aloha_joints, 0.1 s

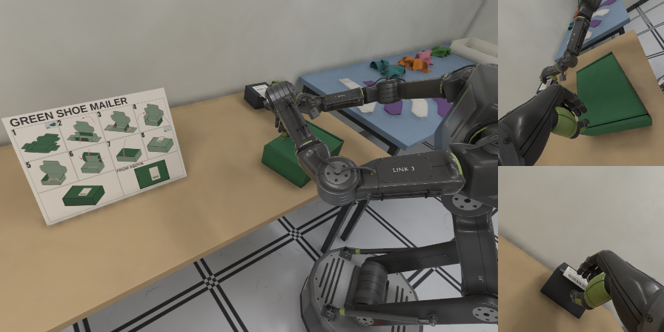R joints 52 32 -73 58 -39 -47 114, 727 -328 862, 71 -25 -66, 62 -22 75, 34, tips 16 22 124, 20 72 125, 4 71 125, -12 72 122, -28 74 110. L joints 67 24 -61 75 93 -75 -49, 530 37 939, 0 -4 -100, 0 100 -4, 12, tips 15 -33 124, 21 -60 125, 4 -60 125, -12 -61 121, -27 -63 110. Torso joints 431. Base. Camera 329 862 1516, 27 -70 -66, -89 -45 12
[1.165, 0.419, -1.060, 1.302, 1.628, -1.303, -0.852, 0.12, 0.015, -0.033, 0.124, 0.021, -0.060, 0.125, 0.004, -0.060, 0.125, -0.012, -0.061, 0.121, -0.027, -0.063, 0.110, 0.910, 0.564, -1.278, 1.020, -0.678, -0.820, 1.992, 0.35, 0.016, 0.022, 0.124, 0.020, 0.072, 0.125, 0.004, 0.071, 0.125, -0.012, 0.072, 0.122, -0.028, 0.074, 0.110, 0.431, 0.000, 0.000, 0.000]

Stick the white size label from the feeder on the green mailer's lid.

[1.165, 0.419, -1.060, 1.301, 1.628, -1.303, -0.853, 0.13, 0.015, -0.033, 0.124, 0.021, -0.060, 0.125, 0.004, -0.060, 0.126, -0.012, -0.061, 0.121, -0.027, -0.063, 0.110, 0.910, 0.563, -1.278, 1.019, -0.679, -0.820, 1.993, 0.30, 0.015, 0.026, 0.124, 0.021, 0.067, 0.125, 0.004, 0.066, 0.125, -0.012, 0.067, 0.122, -0.028, 0.070, 0.110, 0.431, 0.000, 0.000, 0.000]
